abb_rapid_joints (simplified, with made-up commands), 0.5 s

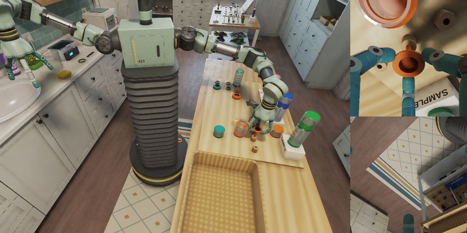R joints 6 117 10 107 -99 119 70, 321 -468 393, 0 0 -100, 0 100 0, 142, tips 0 -82 147, 71 41 147, -71 41 147. L joints 60 69 -61 84 -135 109 132, 461 516 100, 0 0 -100, -90 43 0, 39, tips 0 27 146, 24 -14 146, -24 -14 146. Torso joints 432. Base. Camera 1047 31 780, -73 8 -68, 12 99 0
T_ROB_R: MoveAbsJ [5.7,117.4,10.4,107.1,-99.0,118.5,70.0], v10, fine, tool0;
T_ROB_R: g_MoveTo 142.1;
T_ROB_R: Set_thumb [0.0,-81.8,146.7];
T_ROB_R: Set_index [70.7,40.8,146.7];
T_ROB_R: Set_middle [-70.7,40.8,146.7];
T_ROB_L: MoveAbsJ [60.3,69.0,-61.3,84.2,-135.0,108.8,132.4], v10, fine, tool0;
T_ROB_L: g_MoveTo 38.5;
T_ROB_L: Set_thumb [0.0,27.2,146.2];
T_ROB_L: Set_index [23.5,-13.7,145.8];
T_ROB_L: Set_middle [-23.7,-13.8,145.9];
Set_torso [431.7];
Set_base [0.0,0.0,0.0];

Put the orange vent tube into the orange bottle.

T_ROB_L: MoveAbsJ [75.8,71.7,-64.7,89.9,-139.8,127.0,123.7], v200, fine, tool0;
T_ROB_L: g_MoveTo 23.8;
T_ROB_L: Set_thumb [0.0,24.2,145.4];
T_ROB_L: Set_index [19.5,-11.3,144.4];
T_ROB_L: Set_middle [-19.6,-11.5,144.5];
